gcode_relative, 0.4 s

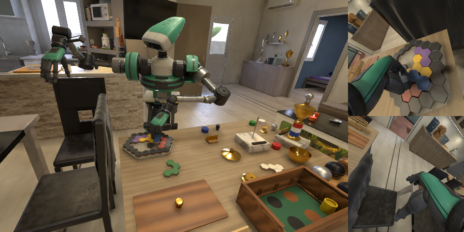R 465 -453 370, 0 0 -100, 100 0 0, 96, tips 15 -12 123, 21 106 124, 4 106 125, -13 107 122, -28 104 102. L 432 -9 57, 1 0 -100, -75 66 -1, 7, tips 15 -32 124, 15 -64 125, 7 -45 63, -10 -43 56, -22 -42 51. Base. Camera 1247 59 551, -91 3 -41, 1 100 5

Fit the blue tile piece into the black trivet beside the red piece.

T2 G91 G1 X-0.8 Y0.8 Z-6.5 A-0.6 B-0.4 C0.0 S0.0
